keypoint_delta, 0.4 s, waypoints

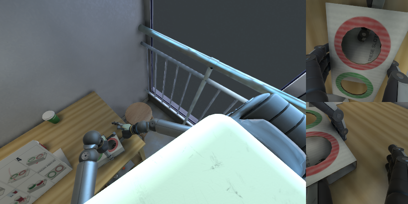R -254 814 305, -84 54 2, -6 -14 99, 126, tips 0 -75 145, 23 74 147, 0 74 147, -23 74 147. L -291 799 208, -5 100 8, 61 9 -79, 114, tips 0 72 146, 23 -59 147, 0 -60 147, -23 -61 147. Base. Camera 841, 0 82 57, 100 0 0

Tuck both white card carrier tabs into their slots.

R501510494504513521505497499t500507502i500500500m500500500r500500500 L502500497495495507514505483t500479505i500513501m500518501r500518501 B500500500
